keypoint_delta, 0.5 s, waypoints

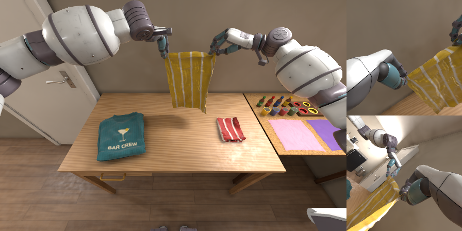R 202 265 666, -62 65 45, -70 -71 6, 0, tips 19 50 153, 31 63 155, 5 60 155. L -42 280 669, 16 94 29, -14 31 -94, 0, tips 18 -50 153, 31 -61 154, 5 -61 154. Base. Head 0 49. Camera 1546, 0 75 66, 100 0 0

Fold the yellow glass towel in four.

R508511516488497489490495489t506530487i497478490m502491495 L510490502476499511477498511t507470486i498521490m502511494 B500500500
